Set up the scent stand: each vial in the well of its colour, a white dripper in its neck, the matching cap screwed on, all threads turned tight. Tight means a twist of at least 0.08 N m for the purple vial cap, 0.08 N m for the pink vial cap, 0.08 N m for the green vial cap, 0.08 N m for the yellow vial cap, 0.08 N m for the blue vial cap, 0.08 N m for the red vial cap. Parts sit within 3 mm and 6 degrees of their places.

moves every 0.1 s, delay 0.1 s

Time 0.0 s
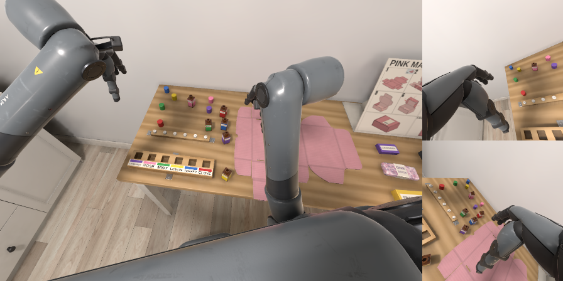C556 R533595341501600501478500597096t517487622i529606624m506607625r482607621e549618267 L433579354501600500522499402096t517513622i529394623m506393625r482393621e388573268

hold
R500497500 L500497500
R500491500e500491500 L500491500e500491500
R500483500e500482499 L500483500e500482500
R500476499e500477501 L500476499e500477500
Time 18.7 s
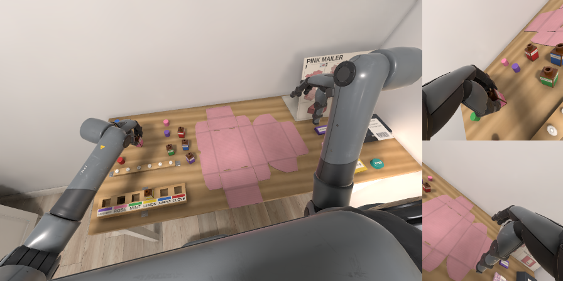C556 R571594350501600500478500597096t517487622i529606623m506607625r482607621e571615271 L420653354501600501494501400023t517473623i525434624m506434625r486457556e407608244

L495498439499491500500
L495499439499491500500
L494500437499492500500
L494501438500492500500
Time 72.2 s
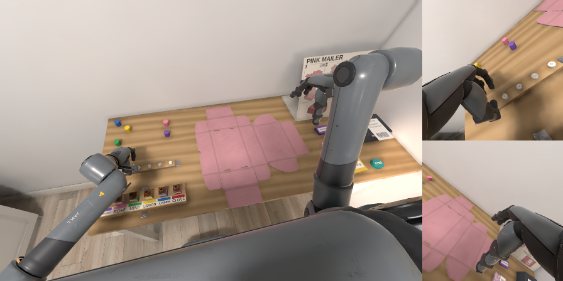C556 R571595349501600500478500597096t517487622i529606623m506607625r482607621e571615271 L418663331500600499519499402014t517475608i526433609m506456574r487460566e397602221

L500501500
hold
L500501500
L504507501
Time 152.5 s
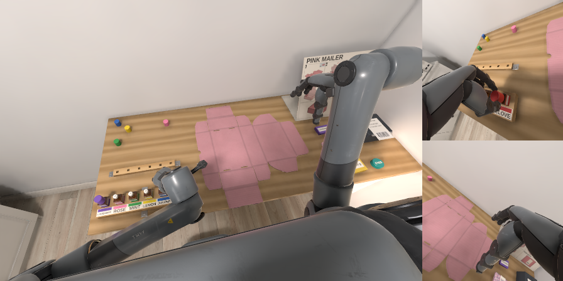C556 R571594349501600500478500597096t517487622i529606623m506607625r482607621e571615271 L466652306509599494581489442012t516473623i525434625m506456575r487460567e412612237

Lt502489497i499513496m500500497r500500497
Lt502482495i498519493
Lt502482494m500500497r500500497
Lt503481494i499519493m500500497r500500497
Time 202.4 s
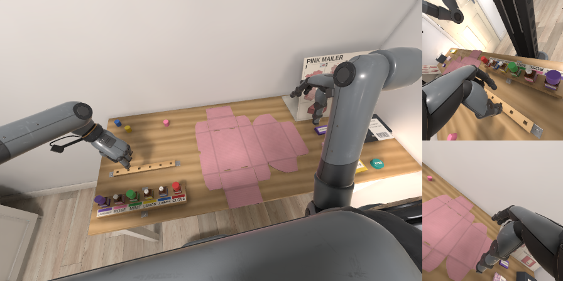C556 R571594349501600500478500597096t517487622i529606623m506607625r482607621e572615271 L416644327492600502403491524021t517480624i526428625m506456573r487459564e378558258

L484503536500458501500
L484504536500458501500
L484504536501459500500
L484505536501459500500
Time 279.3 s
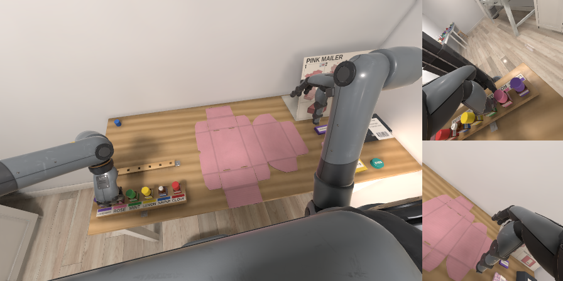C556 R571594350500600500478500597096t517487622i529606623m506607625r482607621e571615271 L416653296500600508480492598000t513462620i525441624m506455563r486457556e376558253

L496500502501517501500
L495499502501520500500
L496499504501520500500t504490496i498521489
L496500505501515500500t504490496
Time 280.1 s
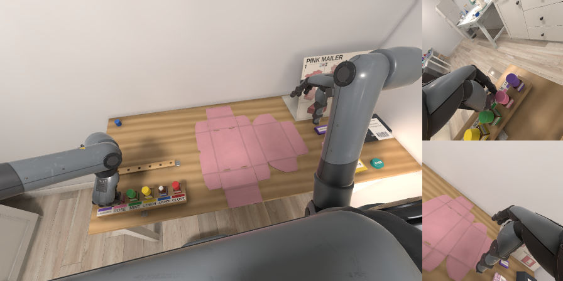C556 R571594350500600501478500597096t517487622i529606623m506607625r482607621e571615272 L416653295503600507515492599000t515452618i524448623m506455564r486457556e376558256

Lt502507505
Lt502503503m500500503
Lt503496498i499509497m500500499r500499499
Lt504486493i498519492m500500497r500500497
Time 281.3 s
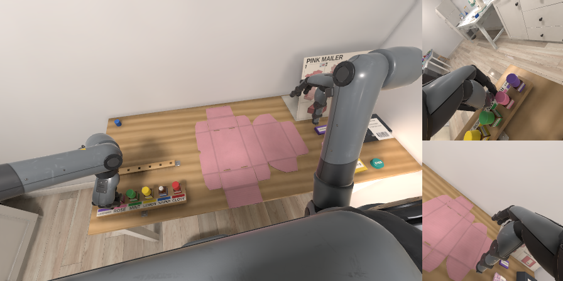C556 R571594350501600500478500597096t517487622i529606623m506607625r482607621e571615271 L416654294503600507516493598000t513449618i524448622m506455569r487460560e377558256

R500500500 L497497508502491501500t498523504i501485503m500499503r500500506
L499494506502478501500t498529504i502480503m500500507
R500500501 L499492504500464500500t499528504i502481502r500500505
L499493501499453499500t503521502i501490500
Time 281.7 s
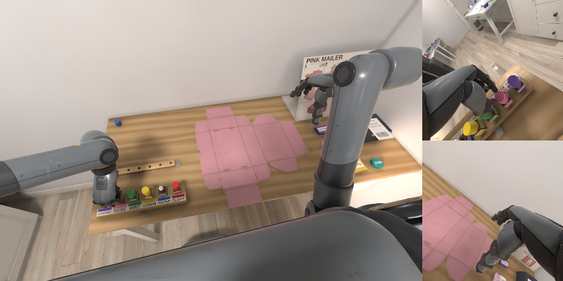C556 R571594350500600500478500597096t517487622i529606623m506607625r482607621e571615271 L415652296501600509495491600009t511470621i525433625m506456573r487460565e376557255

L500495500499447499500t505508501i500498500
L500497501499444500500t504500501i500502500e493488479
R500500499 L500499502499444501500t503496501
L499499502500444501500i500502500
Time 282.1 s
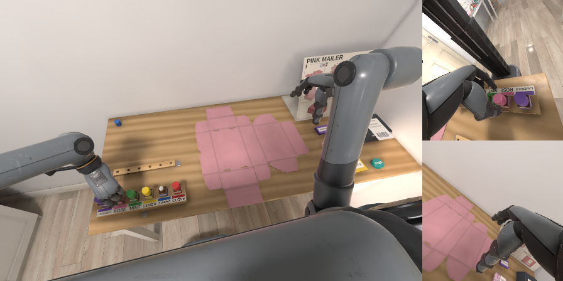C556 R571594350501600500478500597096t517487622i529606623m506607625r482607621e571615271 L415650296494600505427493568023t516481623i526428626m506456575r487460567e374554247

L498500502500445500500
L498500502500445500500t501498500
L498500501499446500500t500499500e498480475
L498499501500451500500
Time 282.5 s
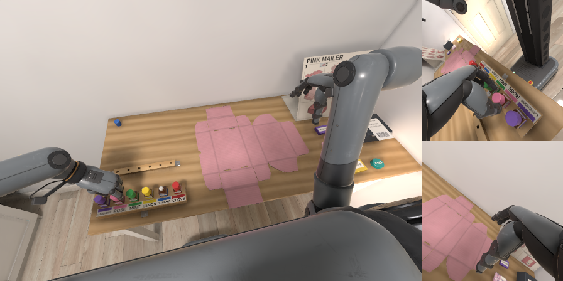C556 R571594350501600500478500597096t517487622i529606623m506607625r482607621e571615271 L414650297491600498401491493019t517478624i526429625m506456575r487460567e372547235

L498500501500456501500
L499500500500462500500
L499499500500468499500
L500499500500470500500
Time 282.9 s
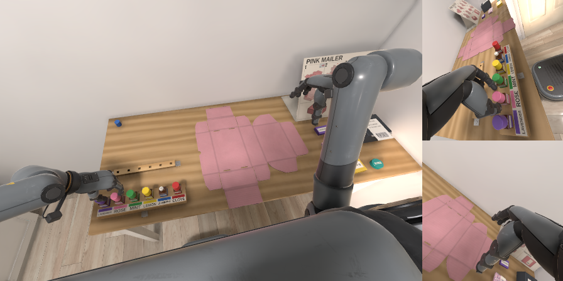C556 R571595350501600500478500597096t517487622i529606623m506607625r482607621e571615270 L413651297493599491422489438019t517478624i526429625m506456575r487460567e371541227

L500500500500471500500e501507482
L501500499501470500500
L500500498501469500500
L500499499500468500500
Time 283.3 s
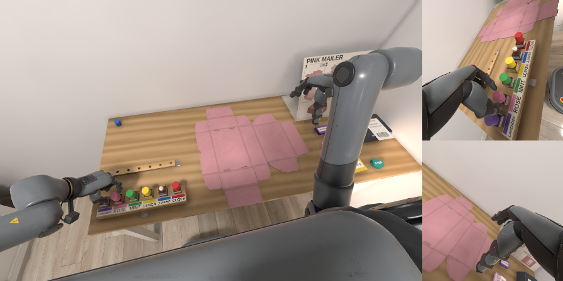C556 R571594350501600500478500597096t517487622i529606623m506607625r482607621e571615271 L413650297496599488451488413019t517478624i526429625m506456575r487460567e372543220

L499502500500461500500
L499505500500452500500
L499507500500447500500
L499507499500445501500t500499500i500503499
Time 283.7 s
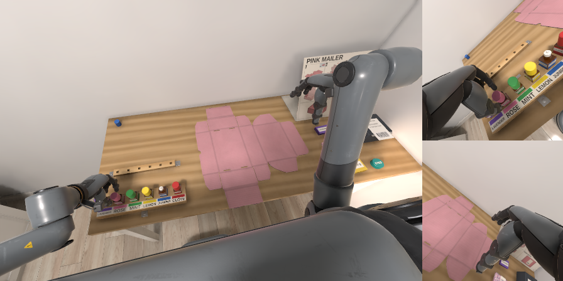C556 R571594350501600500478500597096t517487622i529606623m506607625r482607621e571615271 L413652296505599488517487402019t517478624i526429625m506456575r487460567e373552213

L500505498500451501500t500495500i499507499
L502502499499460501500
L502501499499475500500t500495500
L502501500499490500500t500499500i500499500
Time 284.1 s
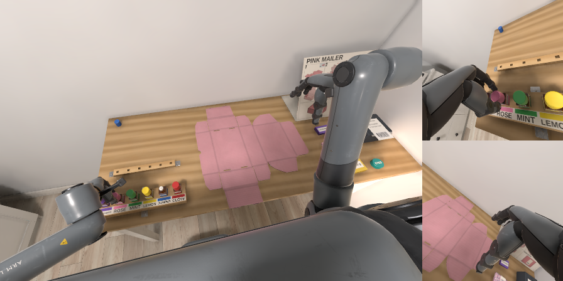C556 R571594350501600500478500597096t517487622i529606623m506607625r482607621e571615271 L413653296511599492574487434013t516474624i525435625m506456575r487460567e378572211

Lt501495499i500505499m500501499r500500499
Lt502488497i499512496m500500497r500500497
L500500500t502482494i498519493
Lm500500497r500500497
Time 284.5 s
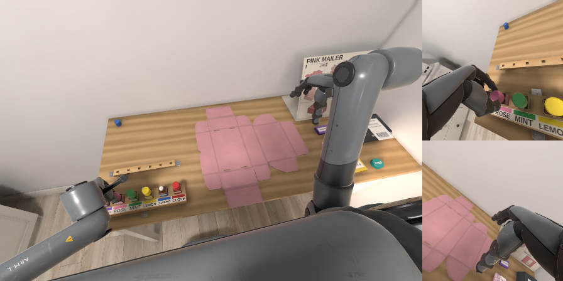C556 R571594350501600500478500597096t517487622i529606623m506607625r482607621e571615271 L413654296511599492576487437010t516472623i525436624m506456573r487460565e379575211

Lt503482495i499518494m500500497r500500497
L501500500500503500500t505477493i498524491m500500497r500500497
L501500499500510500500t506475491i498526489m500500497r500500497
L501500499500516500500t506474491i498527489m500500497r500500497
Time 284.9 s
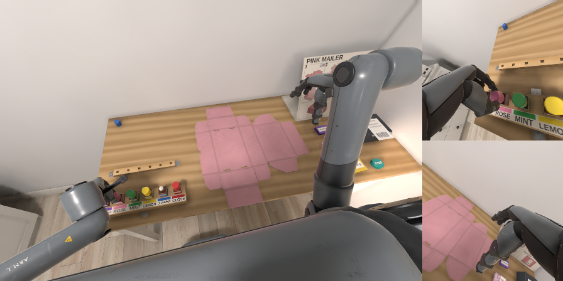C556 R571594350501600500478500597096t517487622i529606623m506607625r482607621e571615271 L413654296510599492574487434009t515471623i525437624m506456570r487460562e379575211

L500500500500519500500i498527488m500500497
L500500500500519499500m500500497r500499497
L501500500499519499500
L501500500500498500500t502472490m500500497
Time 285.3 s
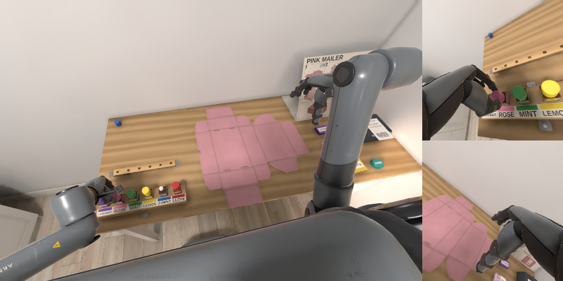C556 R571594350501600500478500597096t517487622i529606623m506607625r482607621e571615271 L413654296508599490554487417010t519472623i525437625m506456566r487459558e377568210

hold
Lt504473490m500499498r500499499
hold
hold
L500500499500505500500
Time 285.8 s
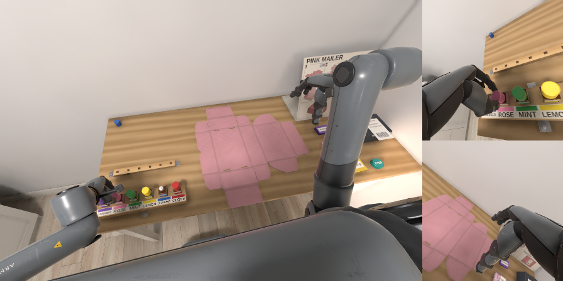C556 R571594350501600500478500597096t517487622i529606623m506607625r482607621e571615271 L413654296508599490558487420008t515471623i525438624m506455563r487458557e377569210

L500500499500511500500
L501500500500513500500
L501500500499511500500
L501500500499507500500
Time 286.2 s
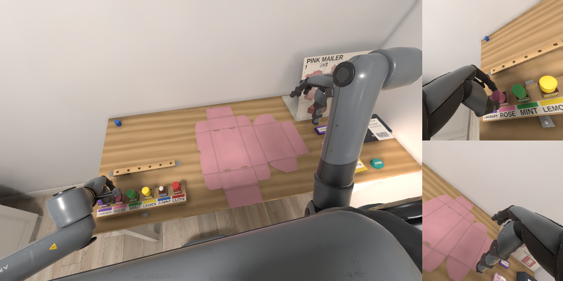C556 R571594350501600500478500597096t517487622i529606623m506607625r482607621e571615271 L413654296507599490548488413009t516471623i525437624m506455563r487458557e376565210

hold
hold
L502500499500506499500
L502500499500511500500t507476491r500499500
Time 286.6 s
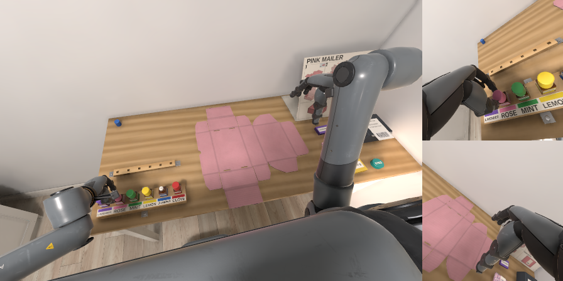C556 R571594350501600500478500597096t517487622i529606623m506607625r482607621e571615271 L412654296506599489543488411006t514469623i525438624m506455563r487458557e376564210

L502500500500512500500
L502500500499511500500
hold
hold
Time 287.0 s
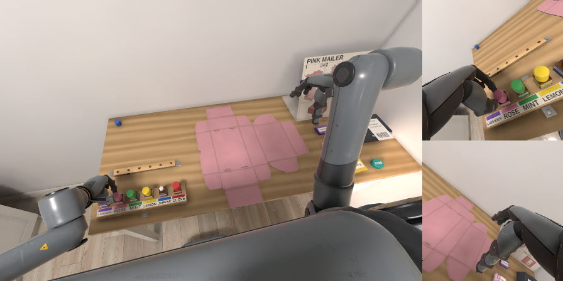C556 R571594350501600500478500597096t517487622i529606623m506607625r482607621e572615271 L412654297503599488528488405003t514467622i525439624m506455563r486457556e375560211

L503500499500501499500
hold
hold
hold
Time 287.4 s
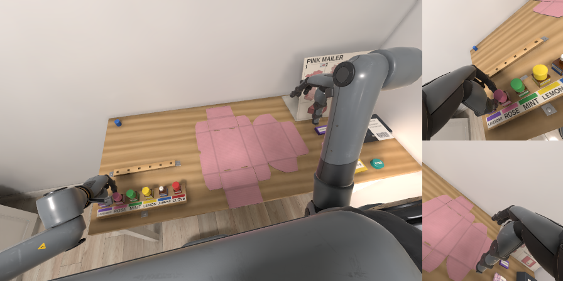C556 R571594350501600500478500597096t517487622i529606623m506607625r482607621e572615271 L412654297503599488526488404003t514467622i525440624m506455563r486457556e375560211

L503500499500505500500
L503500499500511500500
L503500500499512500500
L503500500499511499500t507480492
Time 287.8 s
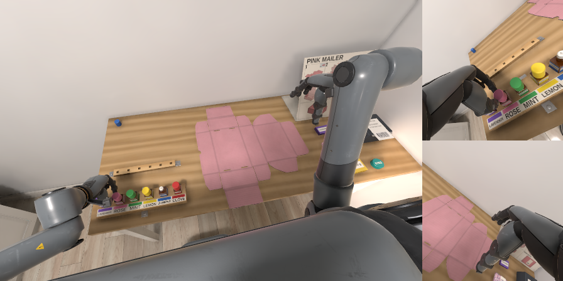C556 R571594350501600500478500597096t517487622i529606623m506607625r482607621e572615271 L412654297502599488519488403002t515466622i525440624m506455563r486457556e374558211

L503500499500507499500t505480492i498524489
hold
Lt503489496
Lt504489496i498519491
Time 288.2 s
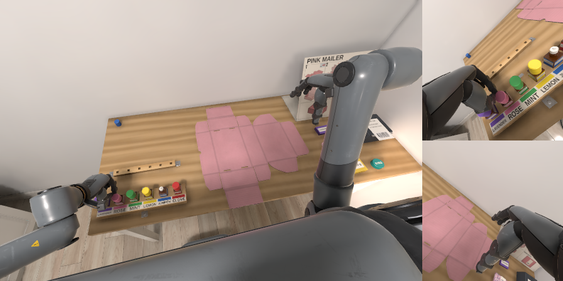C556 R571594349501600500478500597096t517487622i529606623m506607625r482607621e572615270 L412654297501599488509488401000t515454618i524447622m506455563r486457556e374556212

Lt504489496
Lt504488495i498520490
L501499499500500500500t504487494i498521489
hold
hold
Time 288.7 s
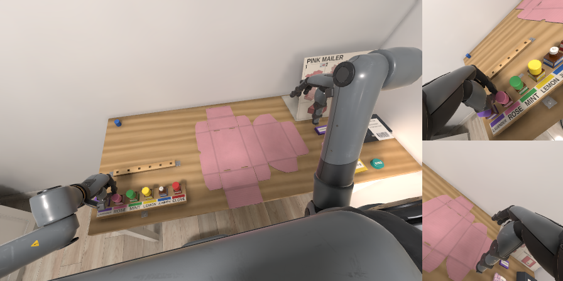C556 R571594349501600500478500597096t517487622i529606623m506607625r482607621e572615270 L412653298501599488509488401000t515453618i524448622m506455563r486457556e374556212

Lt505487494
L500500499i498521489
hold
Lt505486494
hold
